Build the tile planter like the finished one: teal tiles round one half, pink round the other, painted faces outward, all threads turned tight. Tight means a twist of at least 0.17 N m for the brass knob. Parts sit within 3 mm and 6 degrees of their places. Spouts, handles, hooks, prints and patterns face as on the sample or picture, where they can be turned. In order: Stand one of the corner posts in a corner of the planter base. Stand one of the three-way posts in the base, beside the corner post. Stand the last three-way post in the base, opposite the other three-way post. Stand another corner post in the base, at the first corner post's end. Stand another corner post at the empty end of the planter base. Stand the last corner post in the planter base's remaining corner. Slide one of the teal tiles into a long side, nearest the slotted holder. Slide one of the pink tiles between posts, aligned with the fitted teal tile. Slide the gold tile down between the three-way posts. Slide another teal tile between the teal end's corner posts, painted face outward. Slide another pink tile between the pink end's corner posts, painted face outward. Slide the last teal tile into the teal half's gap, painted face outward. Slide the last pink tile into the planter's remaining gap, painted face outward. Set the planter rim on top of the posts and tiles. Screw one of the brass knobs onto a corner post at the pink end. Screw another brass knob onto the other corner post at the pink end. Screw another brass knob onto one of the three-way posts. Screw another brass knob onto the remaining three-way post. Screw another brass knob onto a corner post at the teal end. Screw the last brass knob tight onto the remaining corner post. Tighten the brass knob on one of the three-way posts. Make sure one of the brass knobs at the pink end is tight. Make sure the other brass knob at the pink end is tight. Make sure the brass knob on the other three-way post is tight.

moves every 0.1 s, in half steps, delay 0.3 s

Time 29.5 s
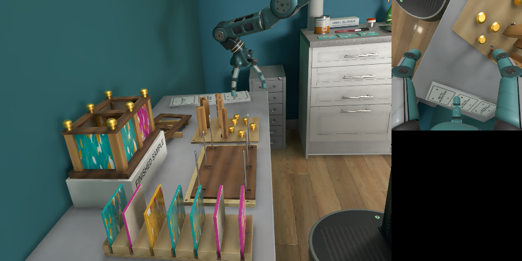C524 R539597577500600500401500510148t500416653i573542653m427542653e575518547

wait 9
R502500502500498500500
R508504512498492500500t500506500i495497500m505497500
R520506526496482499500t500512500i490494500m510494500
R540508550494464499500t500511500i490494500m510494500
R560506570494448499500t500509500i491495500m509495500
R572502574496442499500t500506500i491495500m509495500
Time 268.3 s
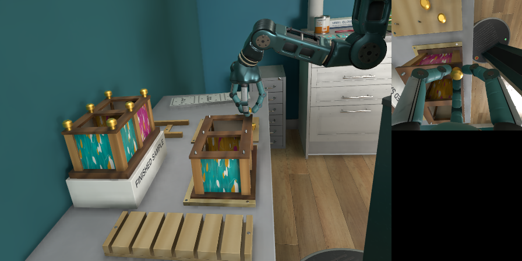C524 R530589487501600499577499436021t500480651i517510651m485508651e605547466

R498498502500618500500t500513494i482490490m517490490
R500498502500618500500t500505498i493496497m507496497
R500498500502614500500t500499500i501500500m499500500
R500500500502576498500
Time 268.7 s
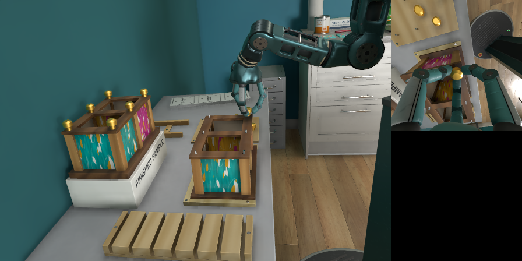C524 R530589487500600499549499413019t500481651i516509651m487508651e604547466

R500500500500532498500t500499499i501501499m499501499
Rt500499499
Rm499501500
R502498500500494500500
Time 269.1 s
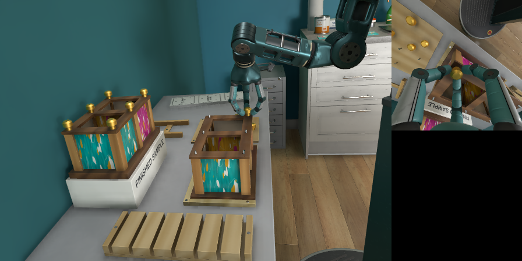C524 R530589487500600500487500401023t500479652i518510651m485508651e593545466

R502500500500458500500
R502500500500414500500
R502500500500388500500t500501500
R502498500500384500500t500498502i502501502m499500502
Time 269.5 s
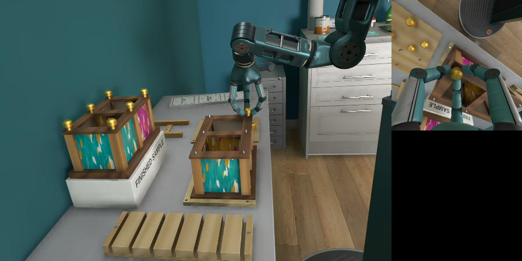C524 R530589487500600500489500401024t500478651i518510651m484509651e592545466

R504498501500384500500t500501502i499500502m500500502
R502498502500394502500t500502501
R500500502502466502500t500505500i496498500m501499500
R500500500500552500500t500507497i491495496m510494495
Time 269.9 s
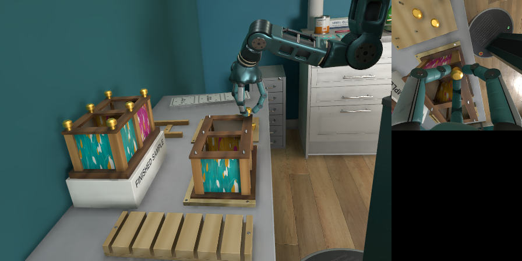C524 R530589487501600499562499422026t500477652i519511652m483510652e603546466

R500500498500604500500t500513494i484490491m519489489
R500500500500618500500t500509496i489494494m513492493
R500500500502618500500t500503499i497498498m504498498
R502498500500608500500t500499501i502501501m498501501
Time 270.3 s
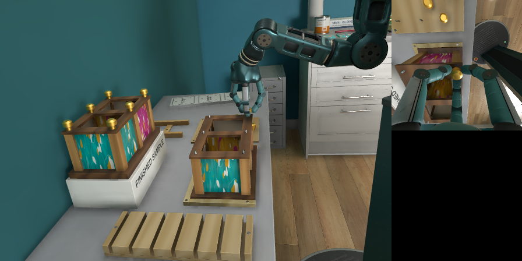C524 R530589487500600499566499425021t500480652i516509652m485509652e606547466

R502498500500534500500t500498501i502501501m497502501
R502500500500448498500t500498500i503502500m497502500
R502500500500394498500t500497500i503502500m497502500
R502500500500384500500t500504499i498499500m502499499
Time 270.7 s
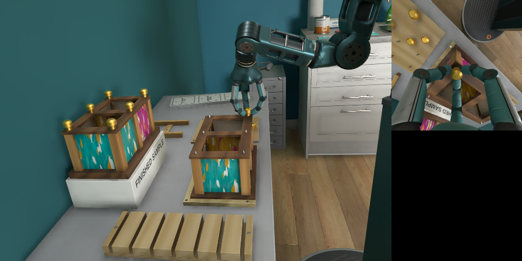C524 R530589487499600500496500400023t500479653i517510652m484509653e595545466

R500500500500382502500t500506498i495497498m507496497
R498500500500392502500t500502500i499500500m502499500
R498500500500466502500t500502499i499499499m502499499
R500500500500554502500t500508496i491495496m509495495
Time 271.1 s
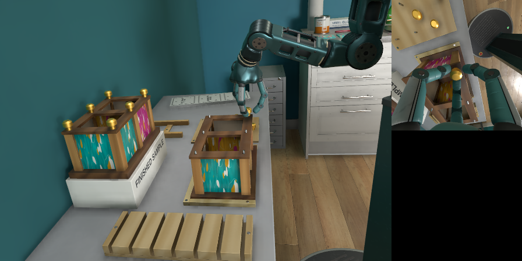C524 R530589487501600500562499421025t500479653i518511652m482510653e603546466

R500500500500604500500t500513494i484491492m516491491
R500498500500616500500t500510496i489493495m512493494
R500498500500618500500t500503499i497498499m504498499
R500498500502608500500t500499501i502501501m499501501
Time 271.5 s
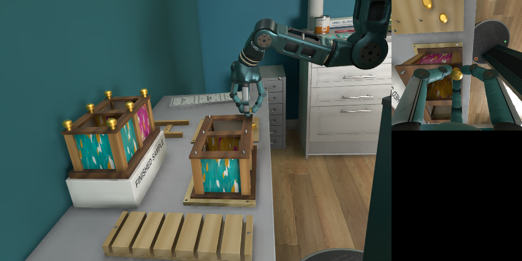C524 R530589487500600499566499425020t500480652i516509651m485509651e606547466

R500498500502534498500t500498500i503502500m498501500
R500500500500446498500t500497500i503502500m498501500
R502500500498396500500t500497500i503502500m497502500
R504500501500384500500t500502500i499500501m501499501
